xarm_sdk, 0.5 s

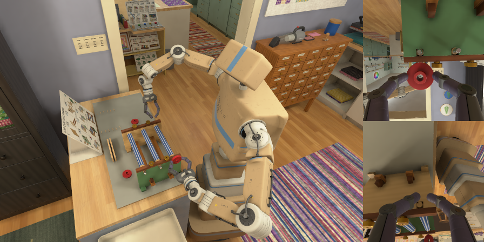R 473 -246 175, -15 45 -88, -98 -18 7, 11, tips 0 -14 146, 0 14 146. L 361 149 209, 30 -93 -21, 95 31 -1, 45, tips 0 25 145, 0 -37 146. Base. Camera 437 802 1116, -10 -72 -69, -99 11 3
right.set_servo_cartesian([472.7, -246.0, 175.0, 175.3, 28.1, -81.8])
right.set_gripper_position(76)
right.move_thumb(0.0, -14.1, 146.2)
right.move_index(0.0, 13.7, 146.5)
left.set_servo_cartesian([361.5, 148.6, 208.7, -178.1, 77.6, 110.1])
left.set_gripper_position(306)
left.move_thumb(0.0, 25.0, 145.3)
left.move_index(0.0, -37.0, 146.0)
base.move(0.0, 0.0, 0.0)

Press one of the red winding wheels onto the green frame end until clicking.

right.set_servo_cartesian([474.6, -212.0, 156.0, 179.8, 30.1, -71.4])
right.set_gripper_position(78)
right.move_thumb(0.0, -14.3, 146.2)
right.move_index(0.0, 13.6, 146.6)
left.set_servo_cartesian([360.9, 149.1, 208.8, -177.9, 77.6, 110.2])
left.set_gripper_position(207)
left.move_thumb(0.0, -1.4, 134.5)
left.move_index(0.0, 4.7, 132.0)
base.move(0.1, 0.0, 0.0)
